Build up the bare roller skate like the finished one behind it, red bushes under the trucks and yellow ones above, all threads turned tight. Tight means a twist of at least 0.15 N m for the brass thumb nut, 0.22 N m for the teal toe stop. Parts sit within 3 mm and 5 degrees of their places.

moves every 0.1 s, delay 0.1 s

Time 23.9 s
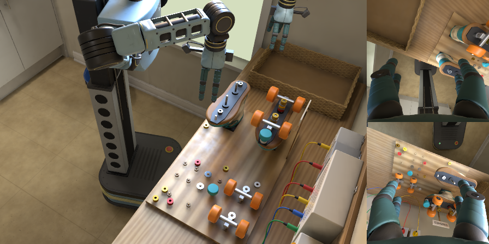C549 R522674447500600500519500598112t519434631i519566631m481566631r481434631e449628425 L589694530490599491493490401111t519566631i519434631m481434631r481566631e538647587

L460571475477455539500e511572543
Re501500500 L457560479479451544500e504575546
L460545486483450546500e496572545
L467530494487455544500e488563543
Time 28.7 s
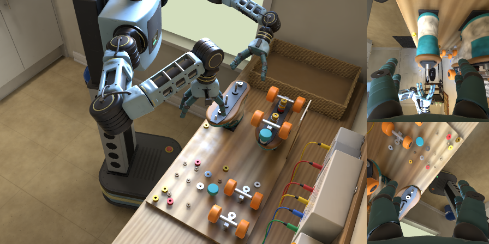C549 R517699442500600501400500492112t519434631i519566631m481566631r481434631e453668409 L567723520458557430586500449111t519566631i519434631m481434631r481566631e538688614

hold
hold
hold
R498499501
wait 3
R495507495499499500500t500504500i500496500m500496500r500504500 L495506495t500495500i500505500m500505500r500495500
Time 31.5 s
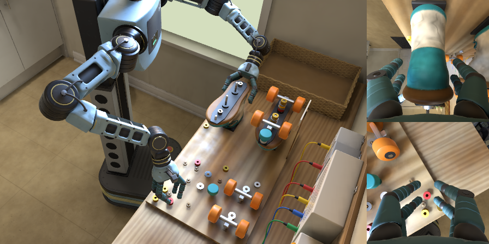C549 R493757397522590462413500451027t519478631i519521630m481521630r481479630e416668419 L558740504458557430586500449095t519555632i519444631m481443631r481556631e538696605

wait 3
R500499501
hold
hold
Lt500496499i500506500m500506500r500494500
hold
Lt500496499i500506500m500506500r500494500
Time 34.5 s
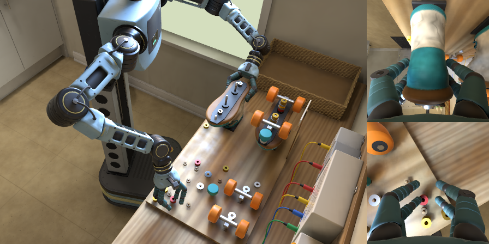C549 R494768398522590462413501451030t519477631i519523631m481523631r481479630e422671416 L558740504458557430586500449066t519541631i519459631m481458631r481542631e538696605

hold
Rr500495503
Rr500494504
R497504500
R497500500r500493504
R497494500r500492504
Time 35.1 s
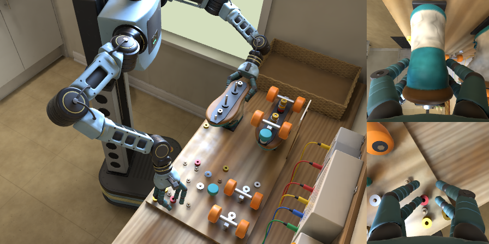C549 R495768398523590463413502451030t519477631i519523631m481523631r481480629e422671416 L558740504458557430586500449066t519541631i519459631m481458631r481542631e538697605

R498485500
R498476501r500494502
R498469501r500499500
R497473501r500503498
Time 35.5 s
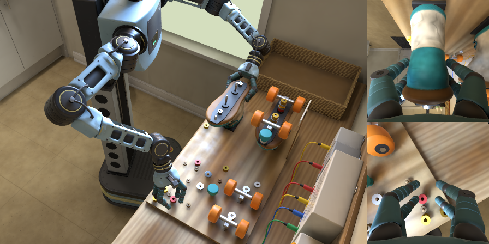C549 R494764397522590462413501451030t519477631i519523631m481523631r481473633e419670417 L558740504458557430586500449066t519541631i519459631m481458631r481542631e538697605

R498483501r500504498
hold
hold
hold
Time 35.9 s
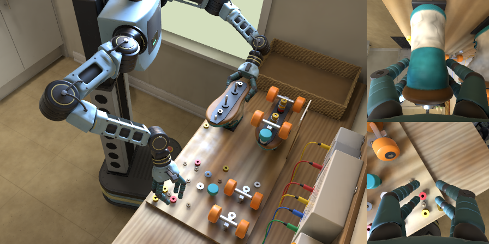C549 R493757398522590462413500451030t519477631i519523631m481523631r481476631e416668419 L558740504458557430586500449066t519541631i519459631m481458631r481542631e538697605

hold
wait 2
R501497502500495500500e496502502
R504495504500489500500
R507495506500481500500
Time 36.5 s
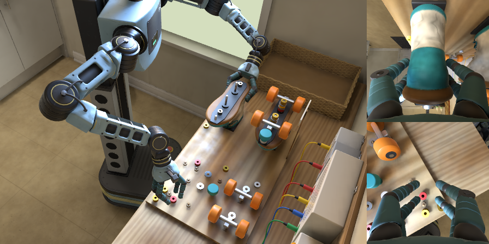C549 R494757398522590463414500449030t519477631i519523631m481523631r481476631e416668419 L558740504458557430586500449066t519541631i519459631m481458631r481542631e538697605

R509497507499476500500
R508500506499477500500
R506502505500482500500
R503502504500489499500
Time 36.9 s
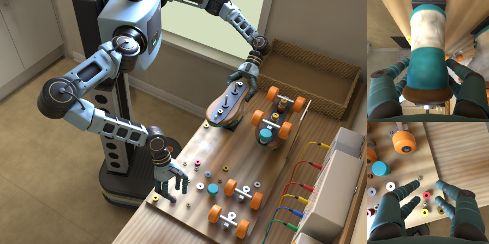C549 R497757400531590469430500429030t519477631i519523631m481523631r481476631e415667420 L558740504458557430586500449066t519541631i519459631m481458631r481542631e538697605

hold
hold
R499499501500500500500
hold
hold
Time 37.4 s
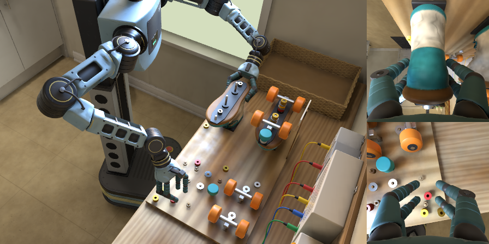C549 R497757400533590471435500424030t519477631i519523631m481523631r481476631e415666420 L558740504458557430586500449066t519541631i519459631m481458631r481542631e538697605

hold
R500510501
R500521501
R500528501
R499528502
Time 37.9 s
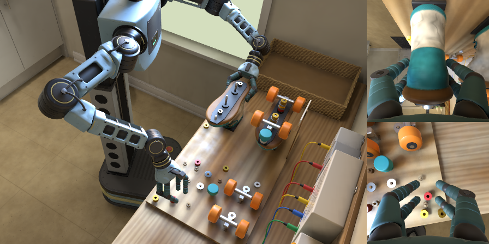C549 R498760400533590471435500424030t519477631i519523631m481523631r481476631e416667419 L558740504458557430586500449066t519541631i519459631m481458631r481542631e538697605

R499522502
R499516501
R499509501
hold
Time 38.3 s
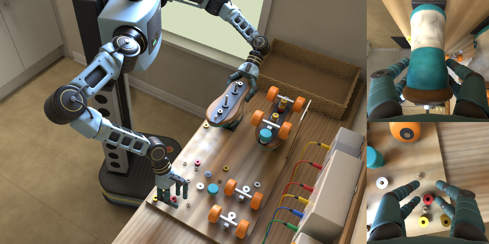C549 R498769400533590471435500424030t519477631i519523631m481523631r481476631e421669416 L558740504458557430586500449066t519541631i519459631m481458631r481542631e538697605

hold
hold
Rm500496501r500505500
Rm500497501r500503501
Rm500497501r500503501
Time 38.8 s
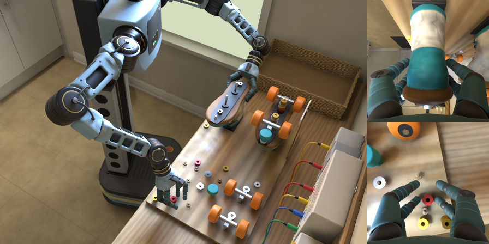C549 R498770400533590471435500424030t519477631i519523631m481522631r481477631e421670416 L558740504458557430586500449066t519541631i519459631m481458631r481542631e538697605

Rm500497501r500503501
Rm500497501r500503501
Rm500497501r500503501
Rr500503501
Rm500496500r500504500
Rm500495500r500505500
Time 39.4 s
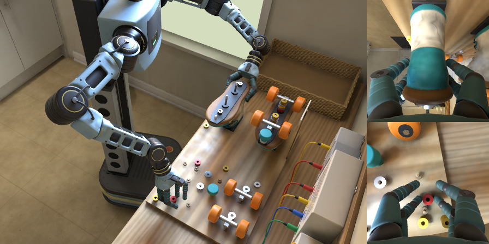C549 R498769400533590471435500424030t519477631i519523631m481520633r481480633e421670416 L558740504458557430586500449066t519541631i519459631m481458631r481542631e538697605

Rm500497500r500504500
hold
hold
R499497500
R500490500500499500500
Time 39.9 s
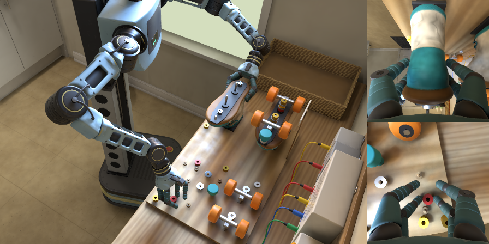C549 R498769401533590471435500424030t519477631i519523631m481519634r481481634e421670416 L558740504458557430586500449066t519541631i519459631m481458631r481542631e538697605

R501475502500497500500e485494508
R503459507500493500500m500497500
R508447517499486500500m500496500r500503500
R514442527499479500500
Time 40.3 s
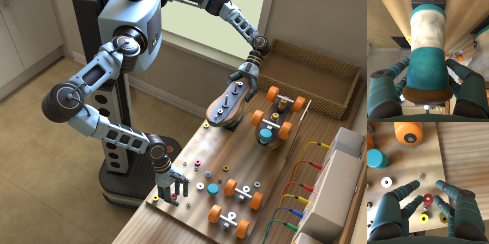C549 R498763401534590473437500422030t519477631i519523631m481519634r481482634e417668418 L558740504458557430586500449066t519541631i519459631m481458631r481542631e538696605

R521443537500473500500r500504500
R525447543500469500500e495490505
R527452547500466500500m500496499e499497501
R528456549500465500500
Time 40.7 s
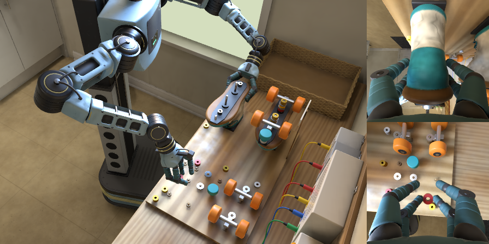C549 R504744411540590482460500408030t519477631i519523631m481518635r481483635e413662422 L558740504458557430586500449066t519541631i519459631m481458631r481542631e538696605

R529459550501464500500
R530461552501463500500
R531463553501462499500
R532464554501463499500
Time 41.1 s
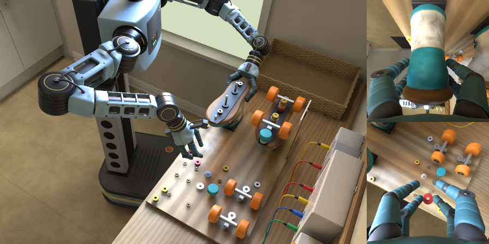C549 R513731426543590497495499400030t519477631i519523631m481518635r481483635e416663420 L558740504458557430586500449066t519541631i519459631m481458631r481542631e538697605

R533465556501464499500
R534466557501466500500
R535468559501470500500
R536469561501474500500
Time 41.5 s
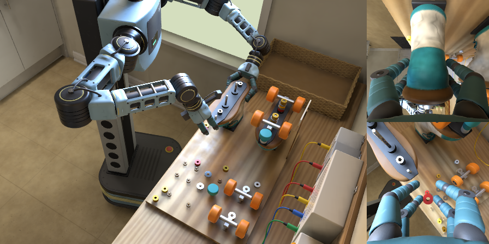C549 R525718446540590517541500409030t519477631i519523631m481518635r481483635e431668412 L558740504458557430586500449066t519541631i519459631m481458631r481542631e538697605

R536471564501481499500e582515492
R537472566501488499500e586509502
R538474568
R538477568
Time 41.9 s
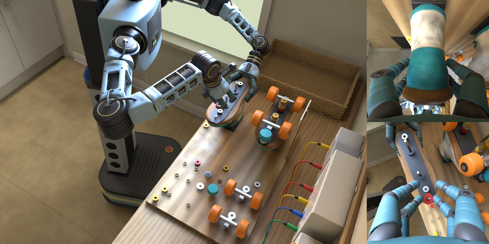C549 R537708467534590528562501422030t519477631i519523631m481518635r481483635e457673409 L558740504458557430586500449066t519541631i519459631m481458631r481542631e538696605

R537485568500500499500
R534493563
R526505548
R516513530
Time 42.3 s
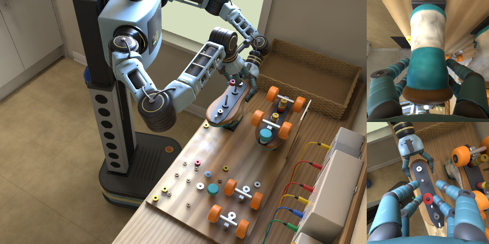C549 R551702489533590528564500423030t519477631i519523631m481518635r481483635e486673417 L558740504458557430586500449066t519541631i519459631m481458631r481542631e538696605

R506515513
R501512504
hold
R499503500
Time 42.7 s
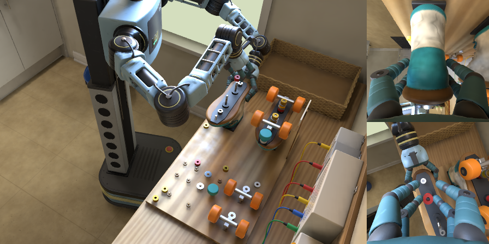C549 R555706497534590528564500423030t519477631i519523631m481518635r481483635e492675422 L558740504458557430586500449066t519541631i519459631m481458631r481542631e538696605

hold
hold
hold
hold
hold
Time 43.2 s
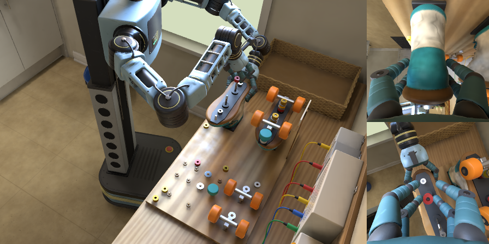C549 R555707497534590528564500423030t519477631i519523631m481518635r481483635e492676421 L558740504458557430586500449066t519541631i519459631m481458631r481542631e538696605

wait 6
R498503500
R498506500
R498508500
R499507500
R499505500
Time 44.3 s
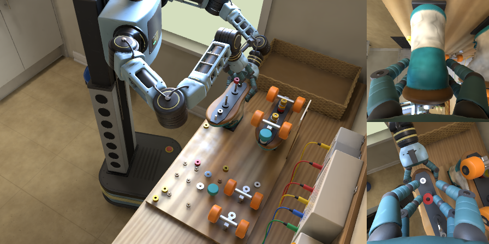C549 R555709496534590528564500423030t519477631i519523631m481518635r481483635e492676421 L558740504458557430586500449066t519541631i519459631m481458631r481542631e538696605

R499503501
R499502501
hold
hold
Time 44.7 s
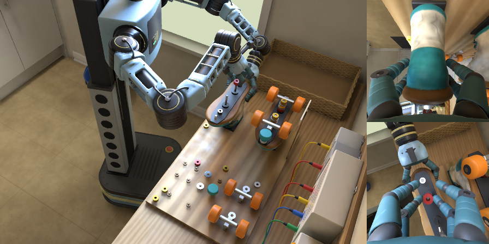C549 R555711496534590528564500423030t519477631i519523631m481518635r481483635e491677421 L558740504458557430586500449066t519541631i519459631m481458631r481542631e538696605

hold
R499508500
R499517500
R499523500
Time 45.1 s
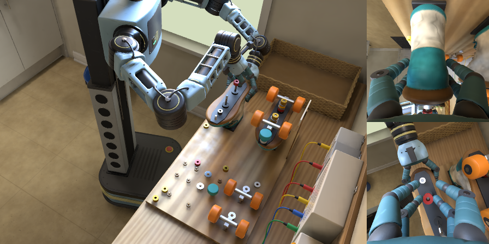C549 R555712496534590528564500423030t519477631i519523631m481518635r481483635e491677421 L558740504458557430586500449066t519541631i519459631m481458631r481542631e538696605

R498524501
R499519501
R498514501
hold
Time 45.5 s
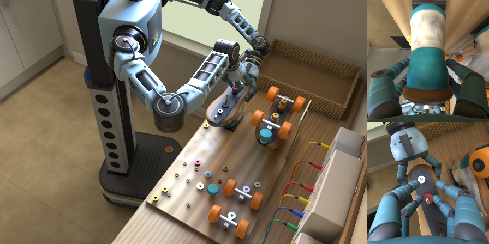C549 R555720496534590528564500423030t519477631i519523631m481518635r481483635e490680421 L558740504458557430586500449066t519541631i519459631m481458631r481542631e538696605

hold
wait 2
Rm500498500r500502500
Rm500501500r500499500
Rt500498500i500502500m500502500r500498500
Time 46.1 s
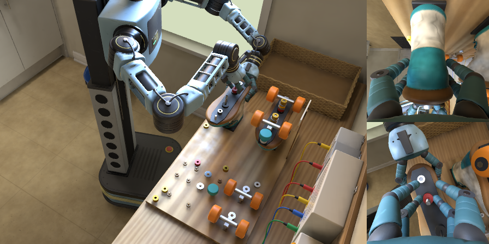C549 R555721496534590528564500423030t519477631i519523631m481518635r481482635e490681421 L558740504458557430586500449066t519541631i519459631m481458631r481542631e538696605

Rt500495500i500505500m500504499r500496499
R500496500t500497500i500503500m500504499r500495499
R499490500t500502500i500499500m500509498r500491498
R496479495i500497500m500505498r500494498
